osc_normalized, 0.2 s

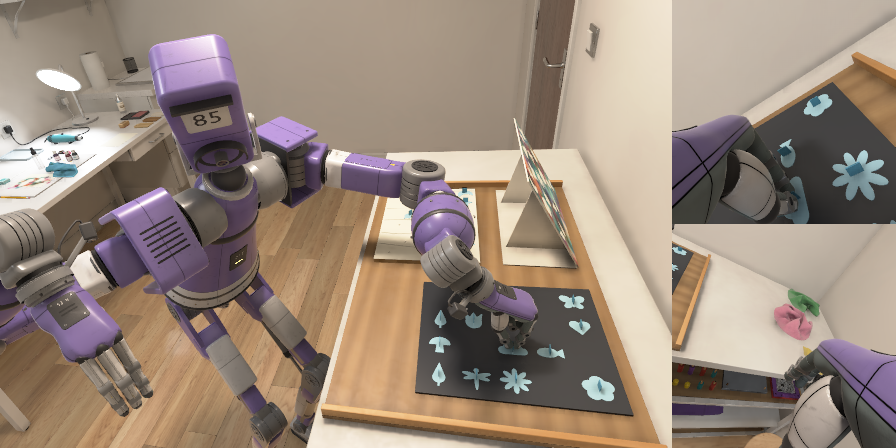R 316 -367 1116, 0 0 -100, 100 0 0, 96, tips 15 -12 123, 21 106 124, 4 106 125, -13 107 122. L 658 155 912, 6 4 -100, -79 -60 -7, 0, tips 15 -40 124, 17 -52 126, 7 -44 67, -10 -41 60. Camera 849 -427 1587, -61 57 -55, 74 66 -13

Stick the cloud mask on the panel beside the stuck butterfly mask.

[0.000, 0.000, 0.000, 0.000, 0.000, 0.000, -1.00, 0.000, 0.000, 0.000, 0.000, 0.000, 0.000, 0.000, 0.000, 0.000, 0.000, 0.000, 0.000, -0.003, 0.002, 0.034, 0.000, 0.000, -0.007, 1.00, 0.000, 0.000, 0.000, 0.000, 0.000, 0.000, 0.000, 0.000, 0.000, 0.000, -0.003, -0.008]
